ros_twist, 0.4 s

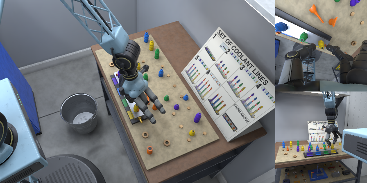R 570 -13 104, 4 -13 -99, 26 -96 13, 32, tips 0 -29 176, 30 124 157, 0 27 178, -30 124 157. Base. Camera 298 -450 957, 30 47 -83, 84 -54 0

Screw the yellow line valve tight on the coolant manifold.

twist: {linear: {x: -0.004, y: -0.003, z: 0.000}, angular: {x: 0.00, y: -0.01, z: 1.43}}
gripper: {position: 0.033}
thumb: {thumb_x: 0.000, thumb_y: 0.000, thumb_z: 0.000}
index: {index_x: 0.000, index_y: 0.000, index_z: 0.000}
middle: {middle_x: 0.000, middle_y: 0.000, middle_z: 0.000}
ring: {ring_x: 0.000, ring_y: 0.000, ring_z: 0.000}
cmd_vel: {linear: {x: 0.000, y: 0.000}, angular: {z: 0.000}}
